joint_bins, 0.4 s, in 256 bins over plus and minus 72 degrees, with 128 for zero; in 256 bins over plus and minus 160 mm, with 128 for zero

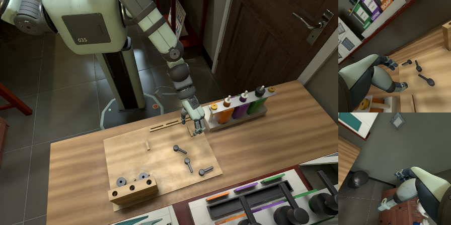R joints 169 36 40 88 78 -27 -37, 476 -330 1238, 1 1 -100, 96 -29 0, 81, tips 13 -10 103, 18 89 104, 3 90 105, -11 90 102. L joints 139 -8 -32 124 -18 24 30, 496 354 932, 20 -10 -97, -79 -61 -10, 48, tips 13 -9 104, 19 -70 105, 5 -70 105, -8 -34 55. Torso joints 697. Base. Camera 813 277 1536, -54 1 -84, 7 100 -3

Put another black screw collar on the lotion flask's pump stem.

128 128 128 128 128 128 128 255 128 128 128 128 128 128 128 128 128 128 128 128 122 126 168 111 177 115 175 153 128 128 128 128 128 128 128 128 128 128 128 128 128 128 128 128
